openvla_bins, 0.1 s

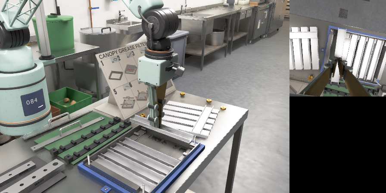R 39 89 925, -2 90 43, -55 35 -76, 11. Base. Camera 1422, 0 -91 -41

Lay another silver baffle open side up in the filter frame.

125 134 127 127 131 129 15 128 128 128
